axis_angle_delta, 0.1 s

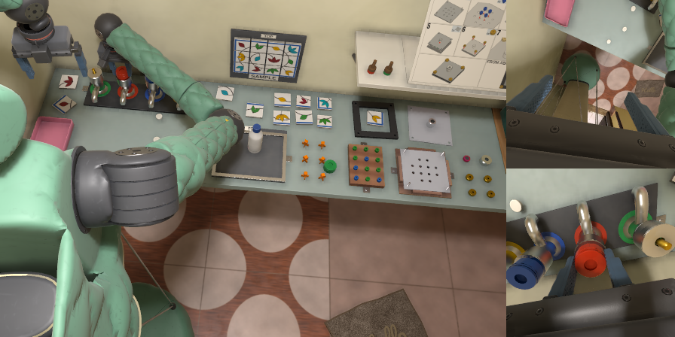R 806 -94 919, 0 0 -100, 18 98 0, 42. L 445 -37 1346, 0 0 -100, 0 -100 0, 110. Camera -303 -366 2200, 47 -10 -88, -11 -99 6

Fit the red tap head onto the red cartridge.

right position: 0.0 0.0 0.0; rotation: 0.54 -0.72 -0.44 0.2; gripper: 5.7
left position: -0.2 0.0 0.0; rotation: 0.42 -0.70 -0.58 0.1
